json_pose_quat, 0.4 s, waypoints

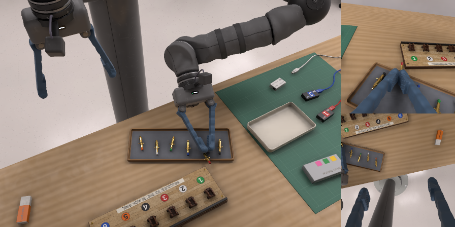R 400 -115 249, 0 0 -100, 16 -99 0, 124. L 486 148 24, 87 2 -50, 2 -100 0, 0. Camera 880 -40 697, -61 15 -78, 25 97 -1
{"right": {"position": [0.400, -0.115, 0.249], "rotation": [0.000, -0.997, -0.081, 0.000], "gripper": 0.124}, "left": {"position": [0.486, 0.148, 0.024], "rotation": [0.005, -0.866, -0.010, -0.499], "gripper": 0.000}}

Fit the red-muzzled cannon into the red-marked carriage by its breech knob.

{"left": {"position": [0.488, 0.148, 0.027], "rotation": [0.006, -0.866, -0.010, -0.499]}}
